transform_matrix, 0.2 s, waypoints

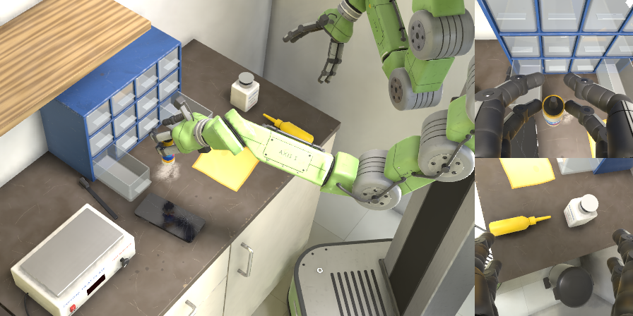R 239 -356 190, 55 12 -83, 48 -85 20, 126, tips 18 -74 147, 18 74 147, -18 74 147, -18 -74 147. L 625 -117 195, 52 -58 -62, -74 -67 0, 20, tips 19 18 147, 18 -18 146, -18 -21 148, -18 21 147. Camera 683 964 1405, -14 -63 -77, -99 13 7
right matrix: 0.681 0.482 0.552 0.239 0.506 -0.854 0.120 -0.356 0.529 0.197 -0.825 0.190; gripper: 0.126; thumb: 0.018 -0.074 0.147; index: 0.018 0.074 0.147; middle: -0.018 0.074 0.147; ring: -0.018 -0.074 0.147
left matrix: 0.421 -0.741 0.523 0.625 -0.459 -0.671 -0.582 -0.117 0.782 0.005 -0.623 0.195; gripper: 0.020; thumb: 0.019 0.018 0.147; index: 0.018 -0.018 0.146; middle: -0.018 -0.021 0.148; ring: -0.018 0.021 0.147

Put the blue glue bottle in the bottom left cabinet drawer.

right matrix: 0.680 0.481 0.552 0.239 0.506 -0.854 0.120 -0.356 0.530 0.198 -0.825 0.190
left matrix: 0.510 -0.564 0.649 0.676 -0.349 -0.826 -0.443 -0.121 0.786 0.000 -0.618 0.200; middle: -0.018 -0.009 0.143; ring: -0.018 0.009 0.144
